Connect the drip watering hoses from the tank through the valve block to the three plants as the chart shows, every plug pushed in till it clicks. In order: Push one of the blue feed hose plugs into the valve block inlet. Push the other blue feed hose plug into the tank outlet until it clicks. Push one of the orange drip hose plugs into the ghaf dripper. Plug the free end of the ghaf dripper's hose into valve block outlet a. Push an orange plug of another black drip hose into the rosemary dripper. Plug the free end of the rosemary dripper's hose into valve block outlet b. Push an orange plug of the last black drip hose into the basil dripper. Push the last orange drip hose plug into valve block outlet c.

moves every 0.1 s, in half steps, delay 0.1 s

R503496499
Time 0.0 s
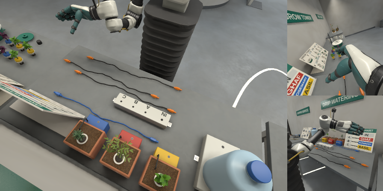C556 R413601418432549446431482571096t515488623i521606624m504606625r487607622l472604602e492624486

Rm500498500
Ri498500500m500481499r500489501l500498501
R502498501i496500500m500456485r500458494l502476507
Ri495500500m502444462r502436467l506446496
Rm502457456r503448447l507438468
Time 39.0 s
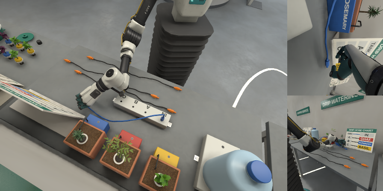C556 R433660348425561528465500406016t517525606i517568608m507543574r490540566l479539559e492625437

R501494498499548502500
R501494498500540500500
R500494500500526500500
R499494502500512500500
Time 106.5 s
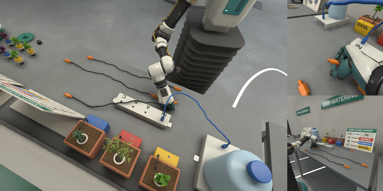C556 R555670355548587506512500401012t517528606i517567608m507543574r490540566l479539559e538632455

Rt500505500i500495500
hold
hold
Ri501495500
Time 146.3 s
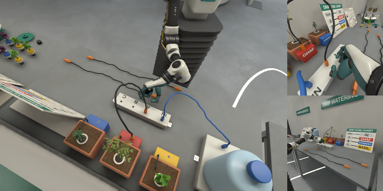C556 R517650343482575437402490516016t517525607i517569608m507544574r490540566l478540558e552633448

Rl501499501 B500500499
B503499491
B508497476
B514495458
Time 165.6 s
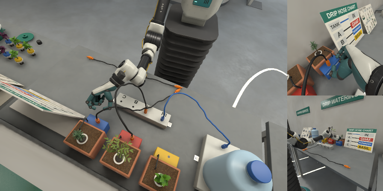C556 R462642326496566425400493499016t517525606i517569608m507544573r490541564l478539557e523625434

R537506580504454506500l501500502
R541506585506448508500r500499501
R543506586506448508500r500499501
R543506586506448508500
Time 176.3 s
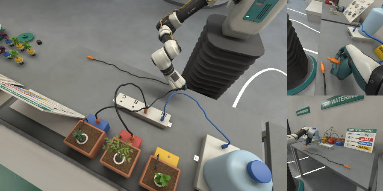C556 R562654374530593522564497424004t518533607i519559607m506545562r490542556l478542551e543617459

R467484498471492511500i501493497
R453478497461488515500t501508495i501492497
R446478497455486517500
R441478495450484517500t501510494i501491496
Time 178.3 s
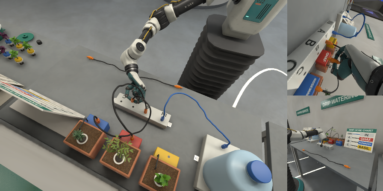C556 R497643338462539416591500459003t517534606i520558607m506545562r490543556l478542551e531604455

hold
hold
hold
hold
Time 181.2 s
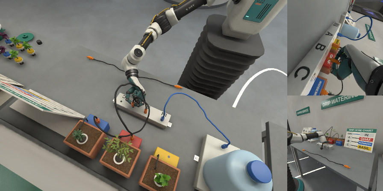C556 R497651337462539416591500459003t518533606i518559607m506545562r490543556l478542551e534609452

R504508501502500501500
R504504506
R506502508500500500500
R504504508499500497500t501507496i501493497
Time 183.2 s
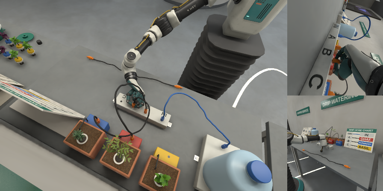C556 R498656338466538414590488459000t512537604i518559608m506545563r490543556l478542551e535610448

hold
hold
R496518505501500496500
R497518503499500496500
R497520503499502496500
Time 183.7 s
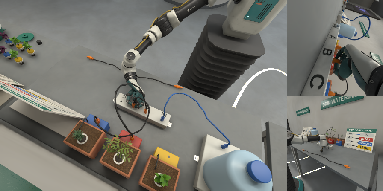C556 R498656338467538414590486460000t512537604i518560608m506545563r490544556l478542551e535610447

R497514503499502497500
R497514503501500498500
hold
hold
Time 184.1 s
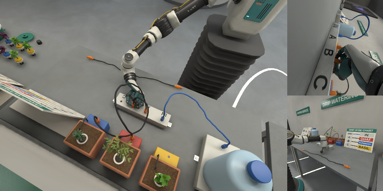C556 R497657338468538413590483460000t512537604i518560608m506545563r490544556l478542551e536610446

R499506502506502513500t509525483
R501498503511502523500t508517490i505479486m500499502r500499502l501499502
R502494501509500518500t506503499i501495495m500500506r500498506l500499503
R499494502504500508500t503491502i499507499m500498508r500496507l501498507
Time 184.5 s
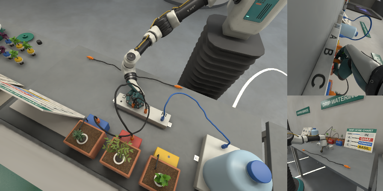C556 R497657338465539415591491459001t514537605i518559608m506545564r490543556l478542551e536610448

R502494507t502489503i499510500m500499509r500498507l500498505
R508490515t502487503i499509500r500499505l500499504
R515486526t500494500r500500502l500500504
R518484533499500502500t500499499i500501500r500500502l501500502
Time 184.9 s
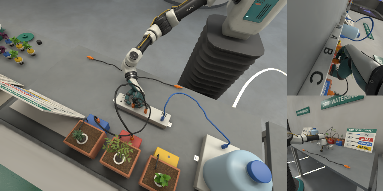C556 R497656340464539415591494459015t517526608i517568608m506543573r490540564l478539557e535610452

R521478539i500499500
R520476540
R515482526i500499500
R508492509
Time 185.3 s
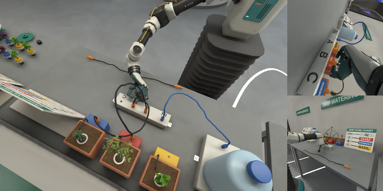C556 R501652348463539415591495458016t517525607i517569607m506543574r490540566l479540559e531603463

hold
hold
hold
hold
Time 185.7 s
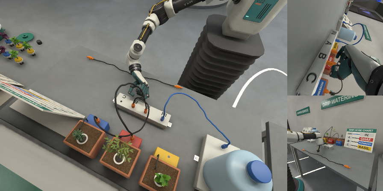C556 R502652349464539415591495459016t517525607i517569607m506543574r490540566l479540559e530601464

B500502495
B501508481
B502515463
B503521451
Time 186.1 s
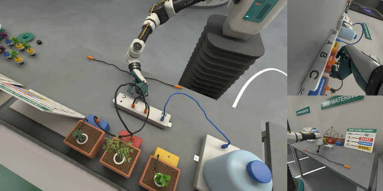C556 R500652353461539417589494455016t517525607i517569607m506543574r490540566l479540559e532602466

B503521450
B502517460
B501508480
hold
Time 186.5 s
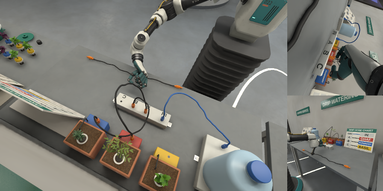C556 R498651369450539422583495444016t517525607i517569607m506543574r490540566l479540559e543601478

hold
hold
hold
hold
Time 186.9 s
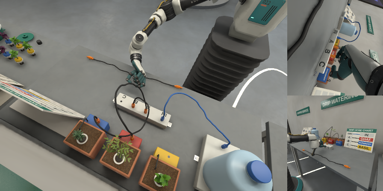C556 R496652369450539422583495444016t517525607i517569607m506543574r490540566l479540559e544602478

hold
hold
hold
hold
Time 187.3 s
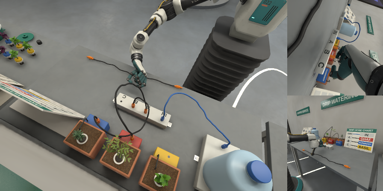C556 R497652369450539422583495444016t517525607i517569607m506543574r490540566l479540559e544602478

hold
R518496502506500487500
R534494507513502475500
R549494512520502465500
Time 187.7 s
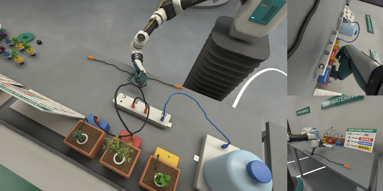C556 R498652369452542423583493444016t517525607i517569607m506543574r490540566l479540559e544601479

R557494513523504457500
R565494515524504453500
R571496515526504452500
R567496514526510454500
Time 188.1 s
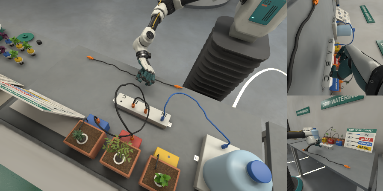C556 R512652373468568434576477439016t517525607i517569607m506543574r490540566l479540559e542596484

R561496512527518456500
R556496510526522458500
R558498509528524459500
R560498509528526461500
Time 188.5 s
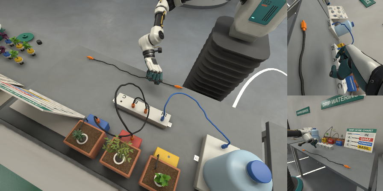C556 R525653377486587453558469425016t517525607i517569607m506543574r490540566l479540559e542592487

R562498510526526460500
R559500511526524458500
R558500511528524459500
R556500510528524459500
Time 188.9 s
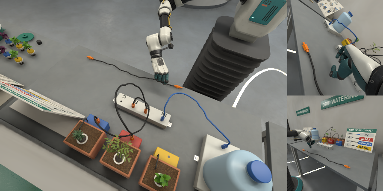C556 R538654380506596472535472411016t517525607i517569607m506543574r490540566l479540559e544593489

R556500510528526461500
R563502513523530463500
R572504518520536465500
R572504518519538468500
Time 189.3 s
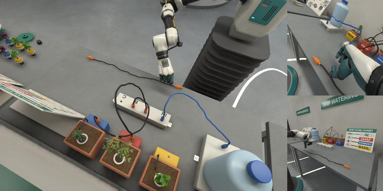C556 R551655384529595486509483402016t517525607i517569607m506543574r490540566l479540559e548598491

R565504515518538470500
R555512512517534474500
R545520511513528479500
R530528506508516488500
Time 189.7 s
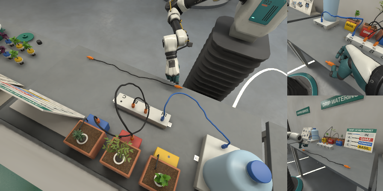C556 R564657387544589488481497402016t517525607i517569607m506543574r490540566l479540559e557605496

R513530500
R503518499
R501506498500500500500
hold
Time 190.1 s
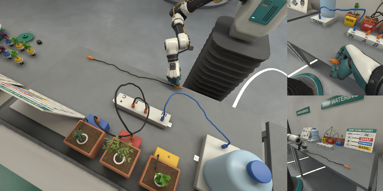C556 R567662388547588488476500403016t517525607i517569607m506543574r490540566l479540559e566613496

hold
hold
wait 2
R499498496
hold
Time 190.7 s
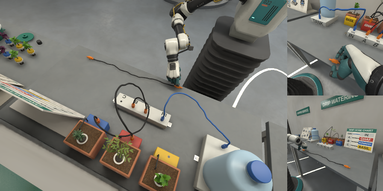C556 R567662388547588488476500403016t517525607i517569607m506543574r490540566l479540559e567613496

hold
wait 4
R498510487t500501500i500498500
R496522475t501506498i501494498m500500498r500501498l500500499
R497530476t500503499i500497499m499500500r500500499l500499500
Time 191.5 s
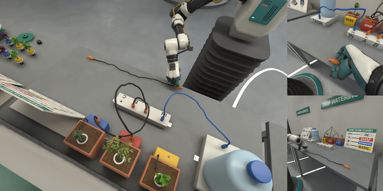C556 R566662388547588488476500403016t517525607i517569607m506543574r490540566l479540559e568615494

R498532487t501508497i501493497m500500498r500500498l500500498
R500528494500502500500t500498501i500502501m500500501r500500501l500500501
R501516498
R501506498i499504502
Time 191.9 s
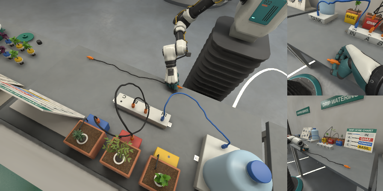C556 R566669384547587488475500403006t518531605i518563606m506543573r490540565l479539558e575622489

hold
R503500499m500501502
hold
Rt500505500i500495500
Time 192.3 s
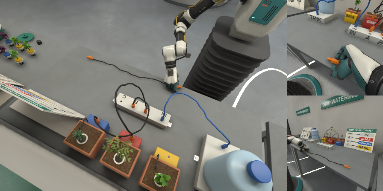C556 R566670384547587488475500403013t517527606i517567607m506543573r490540566l478539560e575623489

Rm500500501
Ri501495500
Ri501495500
Rt500497500i500499500
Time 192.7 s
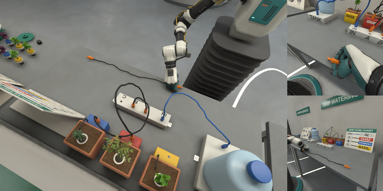C556 R566670384547587488475500403006t518531606i518562608m507543573r490540566l478539560e575623489

Rt500502498i500496498m499500500r500500499l501500499
Rt501508496i502491495m500500497r500500497l501500497
Rt501513494i502488493
Rt501509496i502491495m500500497r500500497
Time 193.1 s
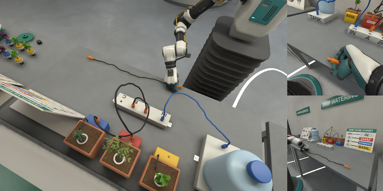C556 R566670384547587488475500403005t518532606i519559607m506543571r490540564l479539558e575623489

Ri501492497m500500497r500500497l501500498
Rt501509497m500500497l501500498
Rt501505498i501495499m500500497r500500497l500500498
Rt500506498m500500497r500500497l500500498
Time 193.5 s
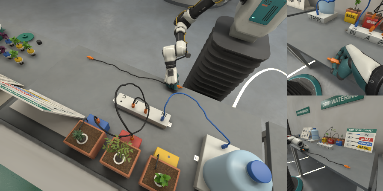C556 R566670384547587488475500403003t518533606i518559607m506543568r490540561l479540555e575623489

Rt500507496i501492497m500500497l500500498
Rt500506497i501493498m500500497r500501497l500501498
Rt500508496i501492497m500501498l500501498
Rt500506497i501493497
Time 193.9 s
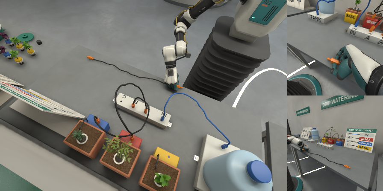C556 R566670384547587488475500403003t518533606i518559607m506543564r490540558l479540553e575623489

R501498498t501509496i502491496m500501499r500501499l500501499
R501492498t501510495i502490495l500501499
R501482498t501509496i502491496m500501499r499501499
R503466499t501506497i501494498r499501499
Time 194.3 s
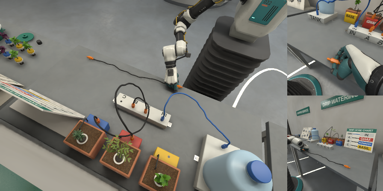C556 R566669384547587488475500403004t518533607i519558607m506545563r490541557l478541551e575623489

R503454497499498502500
R501444492497494509500r500501499
R500440487496492518500i500494497
R500450487496492520500
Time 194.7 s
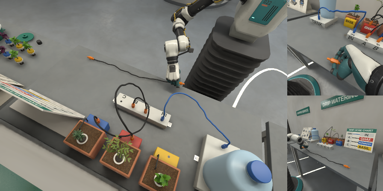C556 R565660383543589488478497403004t518533607i519559608m506545562r490542556l478542551e570619491

R502466488496494513500
R503482492497496508500
hold
hold
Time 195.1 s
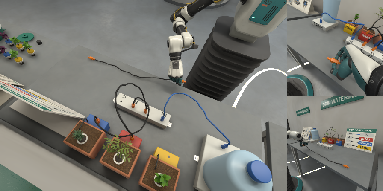C556 R565654382536592487482493402004t518532607i518559607m506545562r490543556l478542551e568618490

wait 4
R503500499
hold
hold
hold
R503492497t501510494i502491495m500500501r500500501
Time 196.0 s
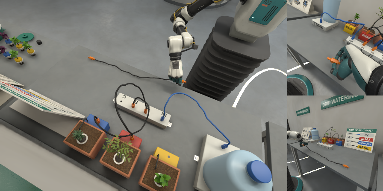C556 R565654382536592487482493402004t518532607i518559607m506545562r490543556l478542551e569619490

R508486496t501513493i502488494
R510480495i502488494
R510480495t501514493i502487494r500501500
R506486496
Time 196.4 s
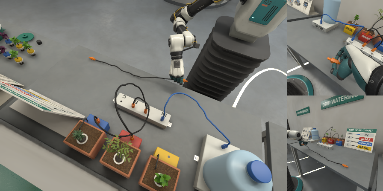C556 R566652381536592487482493402004t518533607i518558607m506545563r490542556l478542551e568619490

R503494497
hold
hold
R501480477497500503500
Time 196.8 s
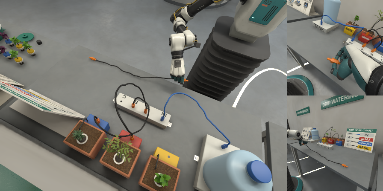C556 R566651381536592487482493402004t517533607i518558607m506545563r490543556l478542551e568619489

R501462454494500506500
R500442430488502511500t502515491i503487492
R497430415485502512500t502514492i502488493m500500499
R497422408485502514500
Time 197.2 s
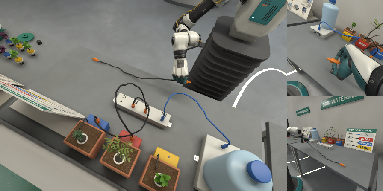C556 R566642370531593481481486403004t517533607i518558607m506545563r490543556l478542551e574626479

R497420406485502514500
R498420405485500514500t502515491i503487493
R497420406487498515500t502514492i503488494
R497420408487494513500
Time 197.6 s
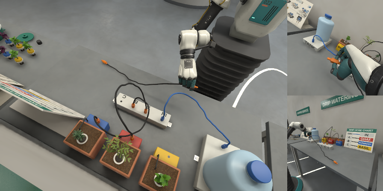C556 R565626350522593470483474405004t518533607i518558607m506545562r490543556l478542551e585635449

R497420408488492511500
R495422408488490511500
R493424405488488511500
R486432403487490515500t505515492i494487492
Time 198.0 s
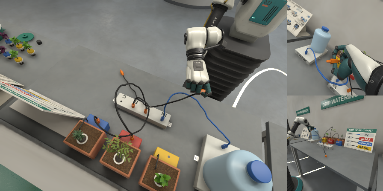C556 R563610330517592464492465407001t516534606i528556607m506545562r490543556l478542551e589629421

R479444398487492521500t506518489i495484489
R464470398491500528500t506520487i497481486
R450496401494506538500t506523485i503478484
R443516405498508546500t504525483i506477483
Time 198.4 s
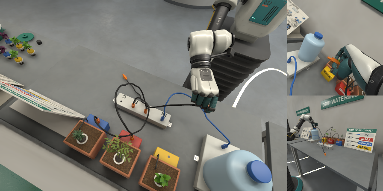C556 R556601308504591458502458409002t519534606i518558607m506545562r490543556l478542551e588617402

R438526408500506551500t503526481i506476482
R440532413501502553500t502526482
R445534419505500556500
R460542436505494556500
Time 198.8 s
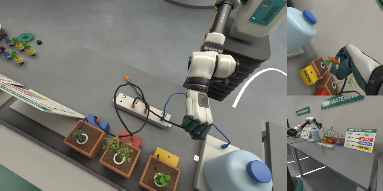C556 R542607288471586459515462409002t520534606i518558607m506545562r490543556l478542551e590607392

R472550457505486556500
R486560479505480556500
R494562492503478554500
R499566497506478552500
